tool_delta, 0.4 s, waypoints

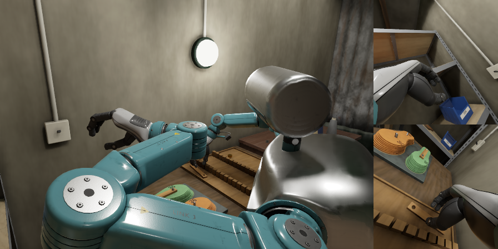R 65 559 1141, -2 100 -1, -92 -2 -40, 29, tips 16 25 124, 24 69 125, 7 69 125. L -201 221 586, -79 55 27, 58 81 4, 31, tips 15 -24 124, 24 -70 125, 6 -70 125. Base. Camera 614, 0 30 95, 100 0 0

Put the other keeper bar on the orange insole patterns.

R499499535500500494499t499500500i500501500m500500500 L500500500500500500501t500500500i500500500m500500500 B500500500
